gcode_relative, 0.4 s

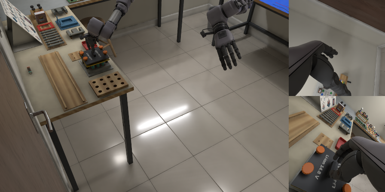R 287 -435 920, 0 0 -100, -69 -73 0, 29, tips 15 25 125, 22 69 126, 5 69 126, -11 40 66, -27 38 59. L 480 332 1119, 34 53 -78, -92 2 -39, 96, tips 15 12 123, 26 -105 124, 5 -106 125, -16 -106 122, -40 -102 103. Base. Camera 1427 305 1778, -68 -25 -69, -32 95 -2

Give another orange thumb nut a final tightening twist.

T1 G91 G1 X-20.4 Y52.1 Z-1.2 A-0.1 B-0.1 C27.3 S29.0
